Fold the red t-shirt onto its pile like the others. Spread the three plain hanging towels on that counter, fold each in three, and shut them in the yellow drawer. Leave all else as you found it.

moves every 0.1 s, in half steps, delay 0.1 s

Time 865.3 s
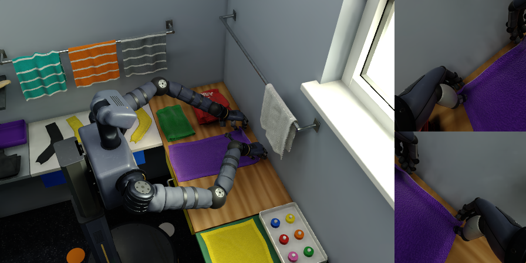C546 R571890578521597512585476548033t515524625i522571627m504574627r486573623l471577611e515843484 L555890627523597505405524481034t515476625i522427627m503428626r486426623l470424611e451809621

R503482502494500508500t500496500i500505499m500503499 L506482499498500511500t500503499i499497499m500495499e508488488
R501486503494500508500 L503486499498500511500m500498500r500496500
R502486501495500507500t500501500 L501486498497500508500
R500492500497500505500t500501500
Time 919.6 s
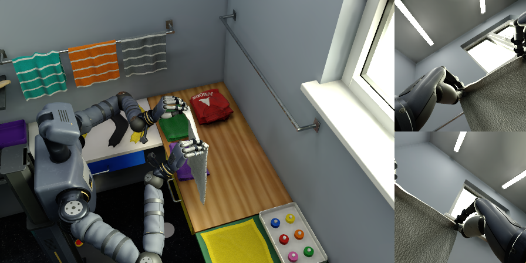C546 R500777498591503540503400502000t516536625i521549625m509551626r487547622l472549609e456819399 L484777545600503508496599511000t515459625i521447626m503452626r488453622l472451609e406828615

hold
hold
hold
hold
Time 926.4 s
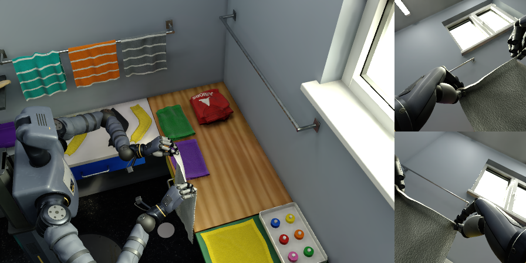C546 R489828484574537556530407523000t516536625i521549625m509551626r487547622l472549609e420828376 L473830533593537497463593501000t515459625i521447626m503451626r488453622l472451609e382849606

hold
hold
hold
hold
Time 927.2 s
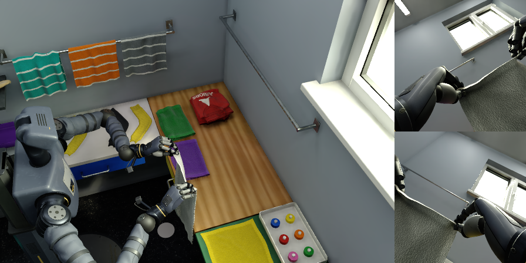C546 R489828484574537556530407523000t516536625i521549625m509551626r487547622l472549609e420828376 L473830533593537497463593501000t515459625i521447626m503451626r488453622l472451609e382849606

hold
hold
hold
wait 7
R501512503497500503500 L501512503500500504500
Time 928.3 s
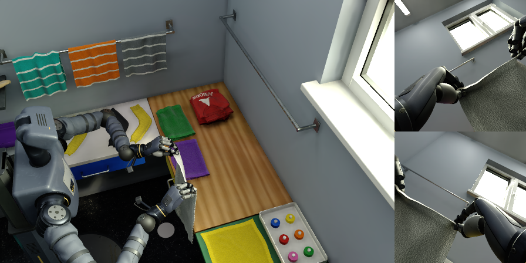C546 R489828484574537556530407523000t516536625i521549625m509551626r487547622l472549609e420828376 L473830533593537497463593501000t515459625i521447626m503451626r488453622l472451609e382849606

R502526505495502507500 L500526504501498507500
R503536508494502508500 L502534505500498511500
R505540509492502509500 L504538506501498513500i497525488
R505542509491504511500 L503542508501496513500
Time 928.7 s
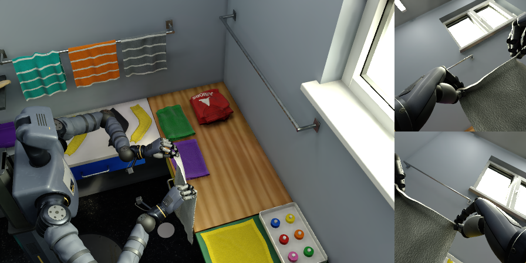C546 R489833485573542555534409525000t516536625i521549625m509551626r487547622l472549609e421829377 L473835533591542498458591501000t515458625i521447626m503451626r488453622l472451609e381850606

R503542508493504510500e511502509 L501542507501496513500e497502501
R504538506494502508500 L502536505500498511500e499498502
R505528504492502508500 L502528505501498509500
R501516503 L499516502
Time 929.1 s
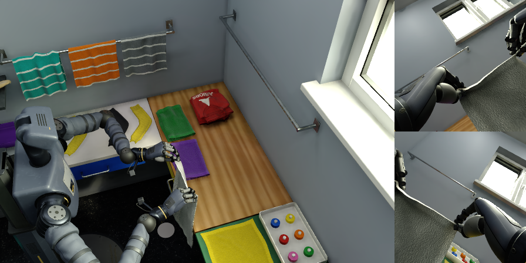C546 R490842487570550550541414529000t515536625i521549625m509551626r487547622l472549609e423830379 L474844535586551500449586500000t516458625i522447626m503451626r488453622l472451609e380851606

R499504502 L500504500499500502500
hold
hold
hold
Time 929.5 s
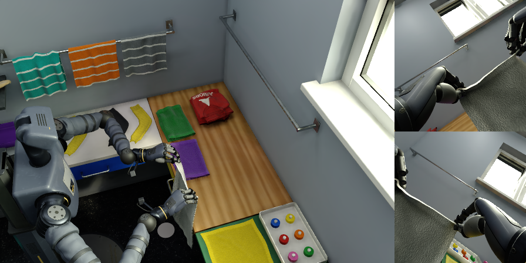C546 R491844487569553549543415531000t515536625i521549625m509551626r487547622l472549609e424830379 L474847535585553501447585500000t516458625i522447626m503451626r488453622l472451609e380851606

hold
B504500500
B514500500
B527500500
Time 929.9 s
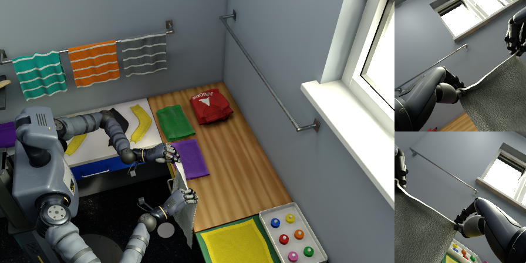C546 R491844487570553549543415531000t515536625i521549625m509551626r487547622l472549609e424830380 L474846535585552501448585500000t516458625i522447626m503451626r488453622l472451609e381851606

B539500500
B548500500
B555500499
L500500500 B560500499
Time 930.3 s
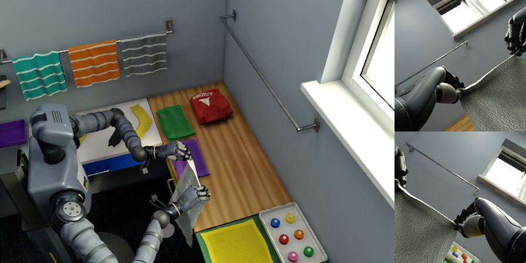C546 R506844492570553549543415531000t515536625i521549625m509551626r487547622l472549609e439830384 L490847540585553501447585500000t516458625i522447626m503451626r488453622l472451609e396851610

B562500499
B561500500
B558500500
B552500500
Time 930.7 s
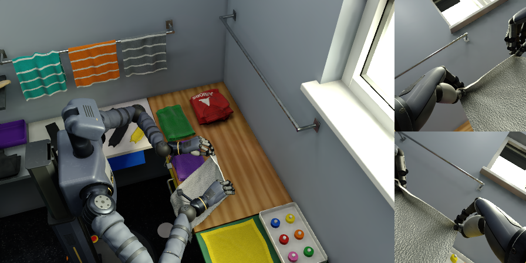C546 R533845498569553549543415531000t515536625i521549625m509551626r487547622l472549609e465830391 L516847546585553500447585500000t516458625i522447626m503451626r488453622l472451609e422851617

R496498498 B543500500
B533500500
B521500499
B509500499
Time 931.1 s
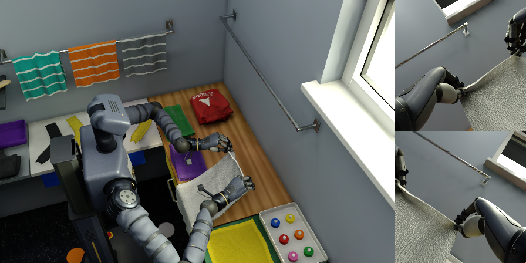C546 R552845504569553549543415531000t515536625i521549625m509551626r487547622l472549609e484830396 L535847552585553500447585500000t516458625i522447626m503451626r488453622l472451609e442851622

hold
hold
hold
hold
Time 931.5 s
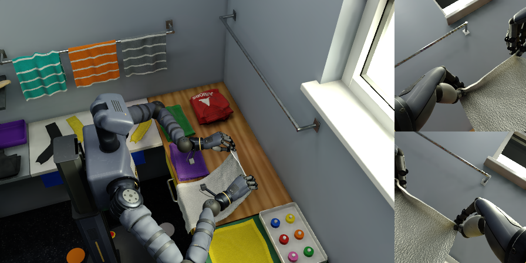C546 R554844504570553549543415531000t515536625i521549625m509551626r487547622l472549609e486830396 L537846552585552500448585500000t516458625i522447626m503451626r488453622l472451609e444851623

hold
hold
hold
hold
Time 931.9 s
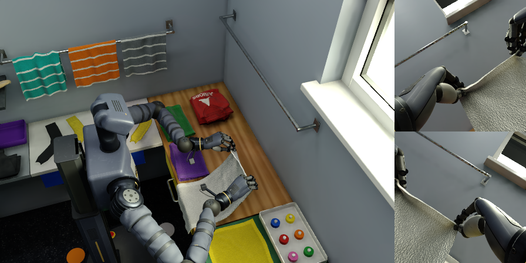C546 R554845504570553549543415531000t515536625i521549625m509551626r487547622l472549609e486830396 L537847552585553500447585500000t516458625i522447626m503451626r488453622l472451609e444851623

hold
hold
hold
hold
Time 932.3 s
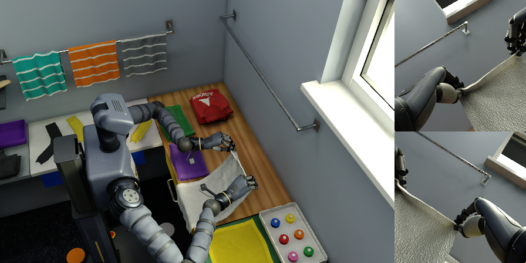C546 R554845504570553549543415531000t515536625i521549625m509551626r487547622l472549609e486830396 L537847552585553500447585500000t516458625i522447626m503451626r488453622l472451609e444851623

hold
hold
hold
hold
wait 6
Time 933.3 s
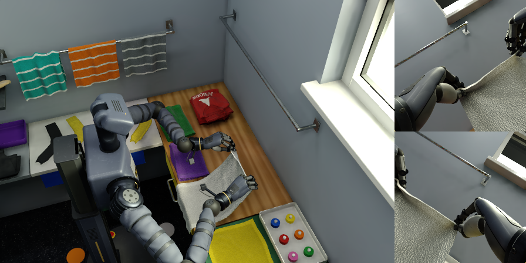C546 R554844504570553549543415531000t515536625i521549625m509551626r487547622l472549609e486830396 L537847552585553500447585500000t516458625i522447626m503451626r488453622l472451609e444851623

hold
R509508504498500504500 L509508504500498504500
R519518510495502507500 L518516510499498508500
R527524514494504508500 L523522512500498511500
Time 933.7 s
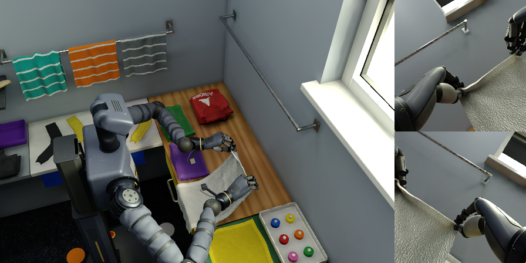C546 R555846504569555548545416531000t515536625i521549625m509551626r487547622l472549609e487830397 L538848552584555501445584499000t516458625i522447626m503451626r488453622l472451609e444851623

R529526514493504510500 L527526514499496513500
R531530513493504512500 L531528513498494514500
R535534515492504514500 L533532514500494515500
R539538516492504514500 L533536514500496515500e516490494
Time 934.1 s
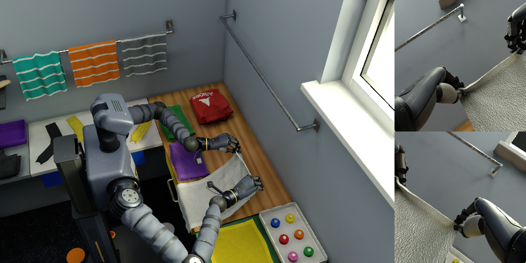C546 R562853507565563543552422534000t515536625i521549625m509550626r487547622l472549609e491831402 L545854556578563503437578497000t516458625i522447626m503451626r488453622l472451609e446850621

R538540518489504515500 L534538517499496517500
R538542518489504515500 L536540518498494519500
R538544518491504516500e529490539 L537542516498494521500
R539548516490504518500 L538544514498496521500
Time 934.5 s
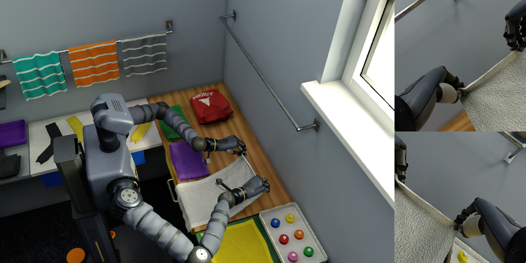C546 R570863511558573536562431538000t515536625i521549625m508550626r487547622l472549609e497831409 L552864559568573505427569494000t516457624i522447627m503451626r488453622l472451609e450849619

R539546516488504519500 L536546513498496521500
R537546516488504519500 L535546515498496521500
R537546516490504518500 L534544512498496521500
R535546515491504516500 L532544511498496519500t505461477e525488482
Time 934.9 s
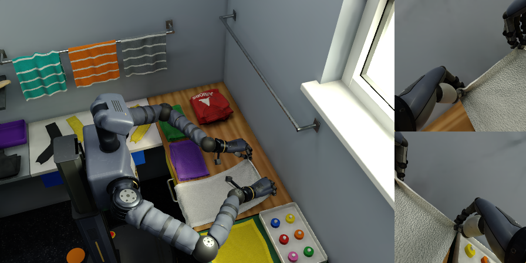C546 R579873515548583528572444541000t515536625i521549625m508550626r487547622l472549609e504828419 L560874562556583506418556490000t516457624i522446627m503451626r488453622l472451609e455848616

R533544514489504515500 L532542511498498519500
R531542513488504519500 L531538513498498521500
R529538513489502521500e522470555 L529536513497498523500
R526534511490502519500e518468554 L528532512497498523500
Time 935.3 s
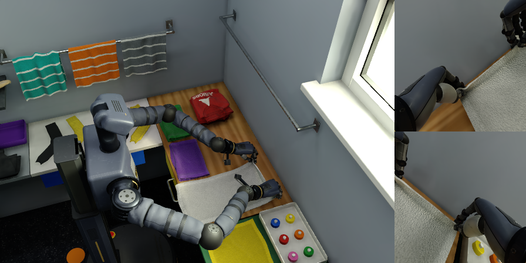C546 R586884517537591520580458543000t515536625i521549625m508550626r487547622l472549609e508826430 L567884565542591505410542488000t516457624i522446627m503451626r488453622l472451609e460846611

R524530510490502518500 L525530508498498521500
R520528509491502516500 L521524507499498517500
R518522508493502512500 L517520507498498514500
L509510504
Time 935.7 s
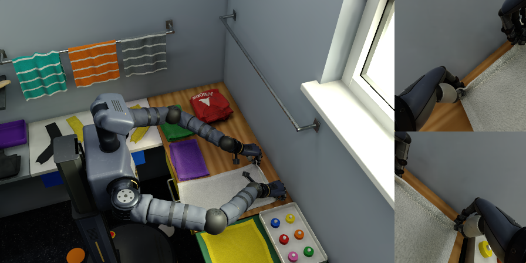C546 R590891519525596513585472544000t515536625i521549625m508550626r487547622l472549609e512821442 L571891567527596504405528486000t516457624i523446627m503452626r488453622l472451609e466843605

R502502501499500502500
hold
hold
hold
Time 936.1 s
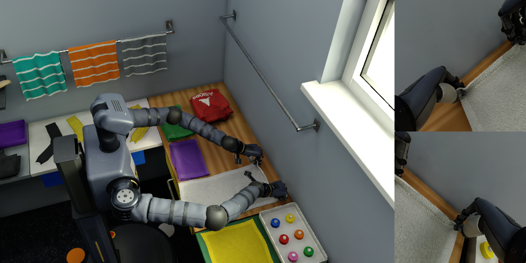C546 R591892520523597512586474545000t515536625i521549625m508550626r487547622l472549609e513820445 L572891567526597504405526486000t516457624i523446627m503451626r488453622l472451609e467842604

hold
L500502500
L500502500
L500502500
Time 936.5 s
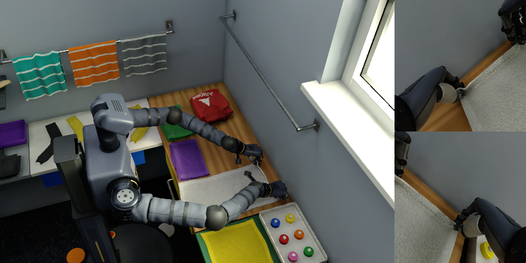C546 R591892520523597512586474545000t515536625i521549625m508550626r487547622l472549609e513820445 L572892567526597504405526485000t516457624i523446627m503451626r488453622l472451609e467842604

hold
hold
hold
R504500502 L504500502
R507500503499500502500 L507498503
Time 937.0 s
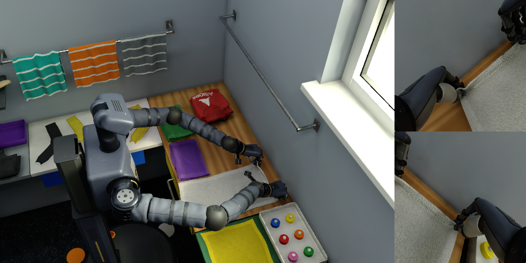C546 R591892520523597512586474545000t515536625i521549625m508550626r487547622l472549609e513820445 L572892567526597504405526485000t516457624i523446627m503451626r488453622l472451609e467842604

R507500503 L511498505
R508500501 L510500502502500501500
hold
R502500501 L502498501
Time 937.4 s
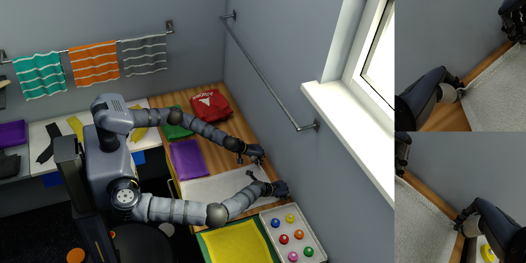C546 R593892520522597512586475545000t515536625i521549625m508550626r487547622l472549609e513820447 L574892568525597504404526486000t516457624i523446627m503451626r488453622l472451609e468842602

hold
hold
R500498500t505541478 L502498501t504462478
R498494499t503529487i498489495m496496497r499507501l498506501 L504496502499502502500t502476487i497514494m501503497r499493501l498494501
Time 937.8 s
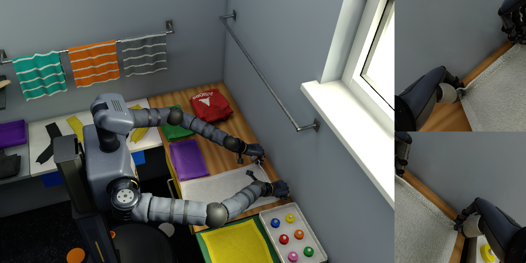C546 R593892520522597512586475545000t515536625i521549625m508550626r487547622l472549609e513820448 L574892568525597504404526486000t516457624i523446627m503451626r488453622l472451609e468842602

R498492499t501503497i500509500m496512499r499517501l498517501 L504492502t500504498i499492500m500486500r499483502l498483502
R500490500497500501500t500485499i501524500m497521499r500528501l500524500 L504490502497500501500t499524500i499480499m500475500r499475501l500475500
R500488500497500503500t501480500i502523500m499517500r500518500 L506488502498500504500t499530501i500481499m501477500r500476500l502480499
R502484501498500506500t500481501i501518500m499515501r501509499 L506486502499500506500i500484498m501484499r501487498l502488499
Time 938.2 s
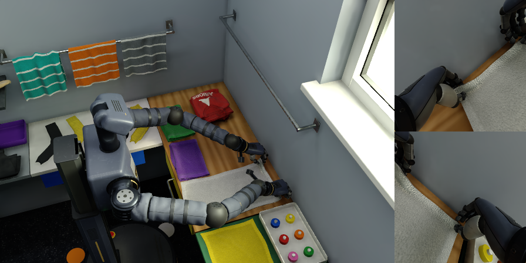C546 R593890520522597511586476545020t515530624i521565626m504566625r487569623l471569610e513819448 L575890568524597503404524486021t515469624i521433626m503433626r486432623l471430611e469841602

R500484500497500507500t500493500i500507500m500507500r501504499l502506499 L504484500499500508500t500509500i500494499r501495498l501494499
R500484500494500508500i500502500m500504500 L503484499498500510500t500501500m500497500r501499499
R500488500494500508500e501482513 L502484501499500508500
R500488500498500506500l500501500e503482512 L502488501499500506500
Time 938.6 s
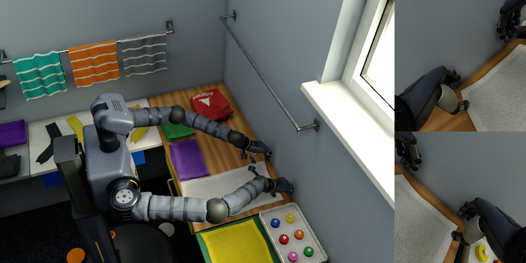C546 R593887520516598508587482546043t515518624i521576625m504575625r488576622l473577609e513815449 L576887569518598502403518486046t515484624i521423625m504423625r488423621l472421609e471838600

Re502492505 L500494500
R499498502499500502500
hold
hold
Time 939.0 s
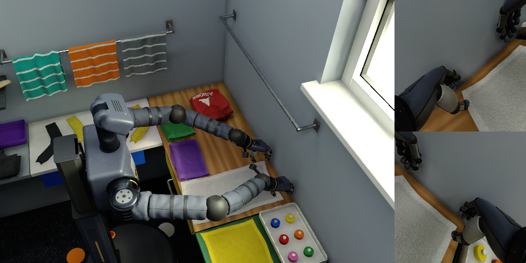C546 R593886520514599507588484546043t515518624i521576625m504575625r488576622l473578609e514813451 L576886569516599502402516486046t515483624i521423625m504423625r488423622l472421609e472836600

hold
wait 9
R498502499499502502500t500504500i500496500m500496500r500495500l500496500 L500502500498500504500t500495500i500504500m500504500r500504500l500505500
R496504500498502506500i500495500m500495500l500495500 L502506501499500506500m500505500r500505500
R495510502497502507500t500504500 L504508502499500508500t500495500i500504500m500505500r500505500l500505500
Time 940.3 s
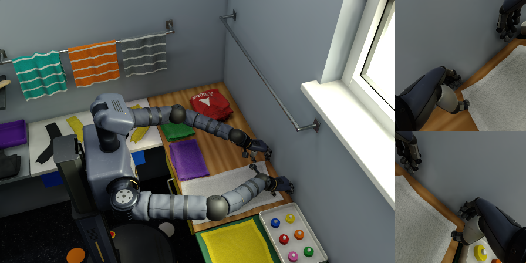C546 R593886520513599507588485545041t515519624i521575625m504575625r488575622l473577609e514813451 L576886569514599502402515486043t515482624i521424625m504424625r488424622l472422609e472836599

R497514501496502509500t501509499i500495499m500498499 L502512501499500508500i500501500m500501500
R497516501496502509500t500501500i500499500m500499500 L502516501501500509500t501485497i500507499m500503499
R497518501495500507500t500507499i500495499m500497500 L504520502501500509500t500496499i500502500m500501500
R499522502495500507500t499497501i500501501m500500501 L504522502499500508500t501485496i500509498m500506499
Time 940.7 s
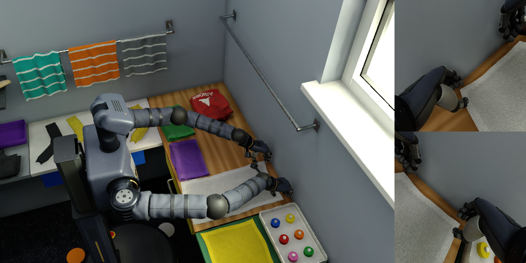C546 R592889521507600504589492544029t516526624i521569625m504570625r488571622l472573609e514815454 L576889569508600501401508486031t515474624i521429625m504428625r488429621l472427609e474836596

R500524500498500506500i500502500m500501500 L504524502498498506500t499507502i500498501m500500501
R500522500498500504500 L504522500498500504500t499508502
R501518498498500504500i500501500 L502518501500500504500m500498501
Li500499500
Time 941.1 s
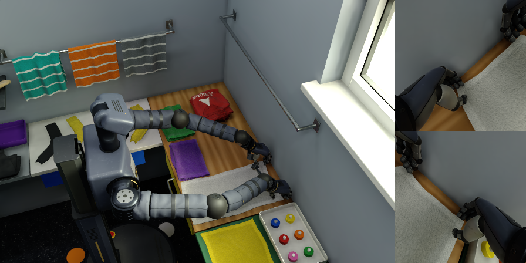C546 R592894520503600501590497544031t515524625i521570625m504570625r488571622l472573609e513819457 L577894569503600500401503485028t515473624i521431625m504430625r488429621l472427609e475837591

hold
hold
Rt501499500 Lt500502500
R500502500t501505500i500496500m500496500r500495500l500496500 L500502500t500497500i500504500m500505500r500504500l500504500
R500504500i500495500r500494500l500495500 Lt500496500i500505500r500505500l500505500
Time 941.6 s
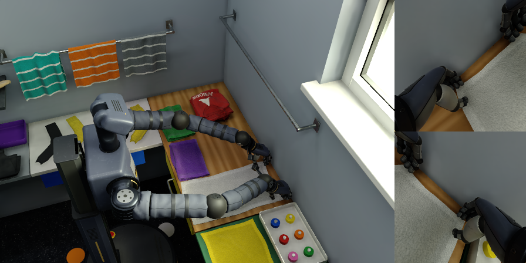C546 R591895520502600501590498544032t515524625i521570625m504570625r488571622l472573609e513820458 L577895569502600500401502485031t515476624i521430625m504430625r488429621l472427609e476837590

Rt500505500i500495500m500496500r500494500l500495500 Li500505500m500506500r500505500l500505500
R499506502t500505500i500495500m500496500r500494500l500495500 L500504500t500496500i500505500m500506500r500505500l501505500
Rt500505500i500495500m500496500r500494500l500495500 Lt500496500i500505500m500506500r500505500l501505500
Rt500506500i500494500m500496500r500494499l500495500 L502504501t500496500i500505500m500506500r500505500l500505500
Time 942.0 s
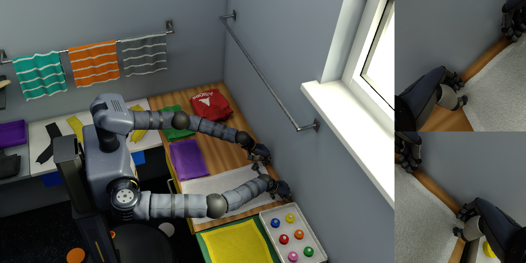C546 R591895520502600501590498544022t515528625i521565626m504565625r488564622l472567609e513820458 L577895569502600500401502485021t515472624i521436625m504437626r488435622l472433609e476837590

R502508501t500506500i500494500m500496501r500494499l500495500 Lt500496500i500505500m500506500r500505500l500505500
Rt500507499i500494499m500496500r500494500l500495500 Lt500495500i500505500m500506500r500505500l500505500
Rt500507500i500494500m500495500l500495500 Lt500495500i500505500m500506500r500505500l500505500
Rt501507500i500495500m500494500r500495500l500495500 Lt500495500i500506500m500506500r500505500l500505500
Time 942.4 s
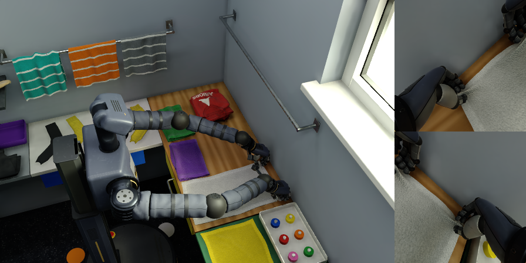C546 R591895521502600501590498544010t514534625i521558626m504560626r488556622l472560609e513820458 L577895569502600500401502485010t515468624i521442626m504444626r488442622l472440609e476837590

Rt501506500i500495500m500495500r500495500l500495500 Lt500495500i500506500m500506499r500505500l500505500
R501510498t501509499i500493499m500494500r500495500l500494500 L502506501t500494500i500506499m500507499r500505500l500505500
Rt500504498i500492498m500494499r500496500l501494500 Lt500492499i500507498r500505500l500505500
R500508500i499496499m500494500l501495500 Lt502482494i499510497m501507497r500505500l500505500
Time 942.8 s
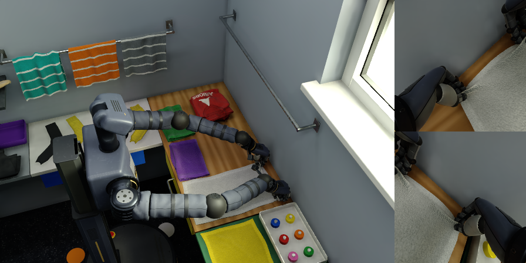C546 R591895521502600501590498544002t515537626i522554627m504554626r488550622l472554609e513820458 L577895569502600500401502485003t515466625i521448626m503448627r488448622l472446609e476837590

Rt500504498m500494499 Lt504466485i498518492m502512493
Rt502520494i498489496m500496498 Lt506456476i497524488m502515491
R501510498t504535485i498481492m501493495 L500506500
Rt506545476i498475488m501490493 L500504500
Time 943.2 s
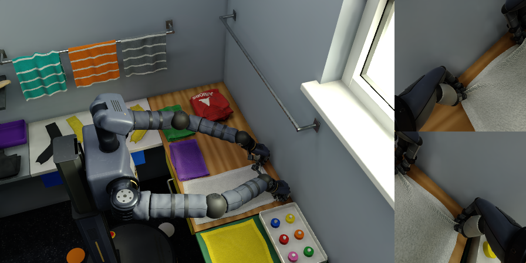C546 R591895521502600501590498544001t514536625i521552626m504551626r488547622l473549609e513820458 L577895569502600500401502485000t515464625i520450626m506449627r488453622l472451609e476837590

Rt506544476m501488493
R500508500 L502506501
hold
hold
R503510499i497474487
